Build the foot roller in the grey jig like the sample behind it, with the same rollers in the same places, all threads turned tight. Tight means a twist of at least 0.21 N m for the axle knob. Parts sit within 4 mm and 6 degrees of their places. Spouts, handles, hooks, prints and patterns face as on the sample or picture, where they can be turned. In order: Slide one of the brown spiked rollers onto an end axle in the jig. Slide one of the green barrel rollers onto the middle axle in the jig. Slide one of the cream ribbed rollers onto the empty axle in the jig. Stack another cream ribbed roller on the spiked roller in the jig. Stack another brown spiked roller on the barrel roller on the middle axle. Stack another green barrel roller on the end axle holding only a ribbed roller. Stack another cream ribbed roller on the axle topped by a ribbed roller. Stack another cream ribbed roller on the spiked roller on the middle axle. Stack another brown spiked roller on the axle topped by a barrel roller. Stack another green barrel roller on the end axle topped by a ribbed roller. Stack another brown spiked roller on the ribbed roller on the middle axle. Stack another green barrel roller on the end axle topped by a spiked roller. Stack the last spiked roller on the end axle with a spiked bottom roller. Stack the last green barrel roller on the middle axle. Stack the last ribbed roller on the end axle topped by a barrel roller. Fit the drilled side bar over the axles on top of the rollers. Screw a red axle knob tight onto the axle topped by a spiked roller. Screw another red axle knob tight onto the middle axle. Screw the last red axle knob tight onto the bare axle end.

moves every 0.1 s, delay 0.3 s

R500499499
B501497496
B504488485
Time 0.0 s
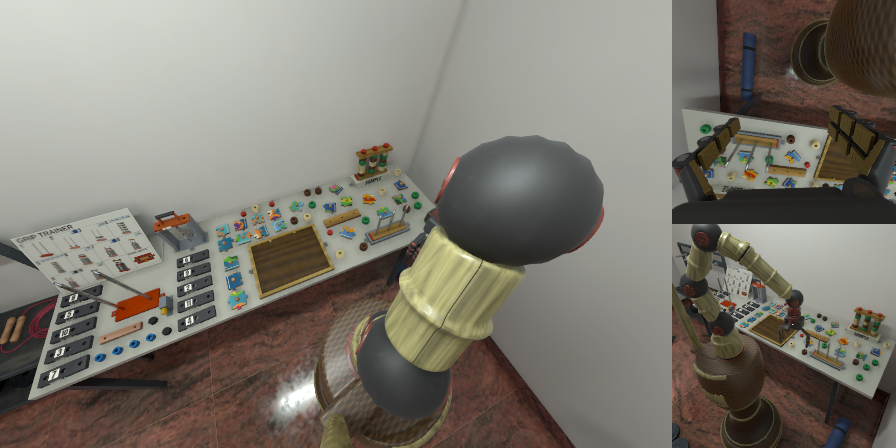C554 R578670350500600501419500442132e536534282 E465554

B508475470
B512463456
R504500503 B515453444
B518445434
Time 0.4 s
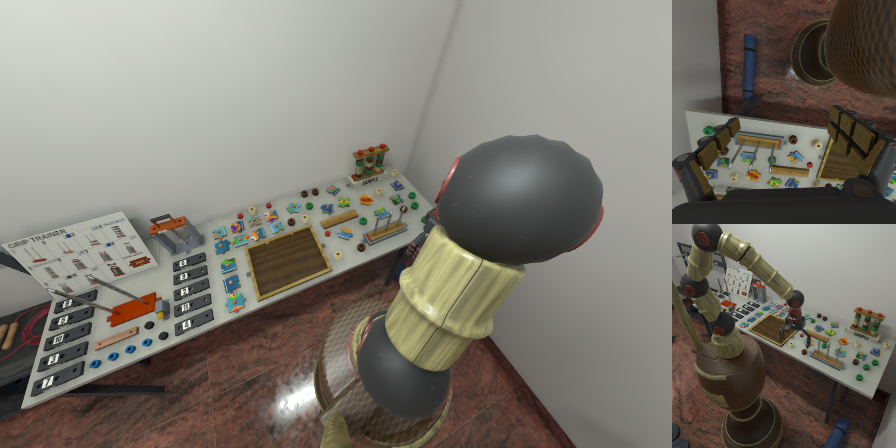C554 R579669351501600501419501442132e537534283 E465554

B519439427
B519436424
B518436424
B518440427
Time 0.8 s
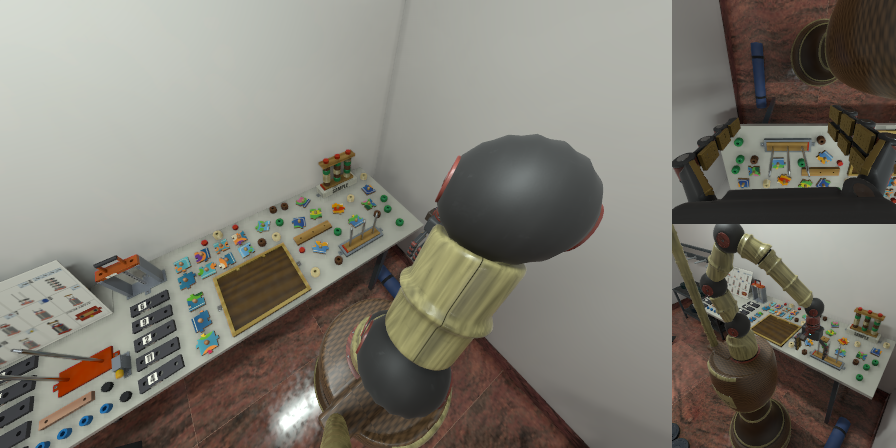C554 R579670351500600500419500442132e535534280 E465554

R501499498 B517445434
B515453444
B511464457
B508476471
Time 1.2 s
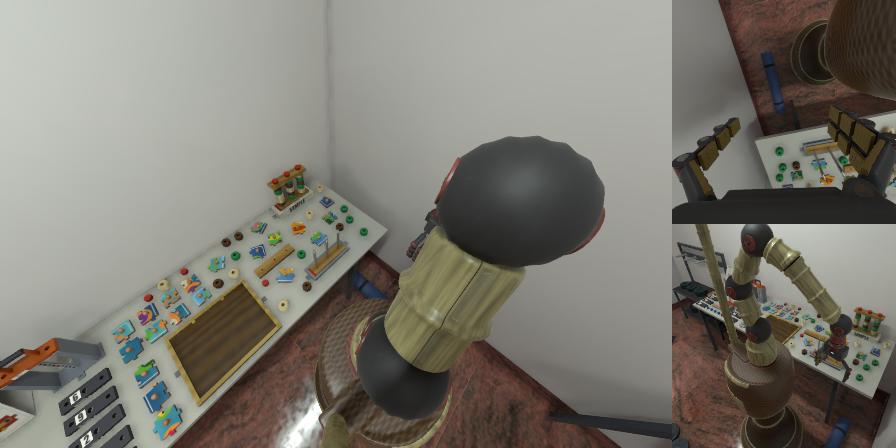C554 R578670350500600500419500442132e533534278 E465554

B504488486
hold
hold
hold
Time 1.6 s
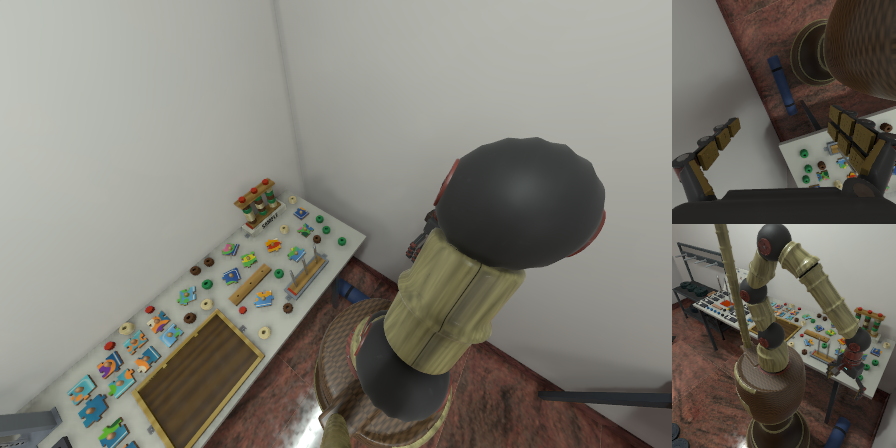C554 R577670349500600500419500442132e534534279 E464554

hold
hold
hold
hold
